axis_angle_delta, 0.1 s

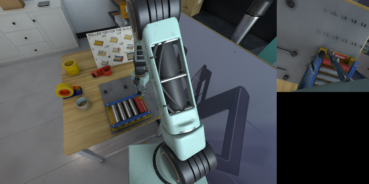R 478 92 83, 1 -1 -100, -59 -81 0, 37. Camera -6 131 735, 59 -3 -80, -6 -100 0

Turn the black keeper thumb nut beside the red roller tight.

position: 0.0 0.1 0.0; rotation: 0.00 0.02 1.00 29.5; gripper: 3.7
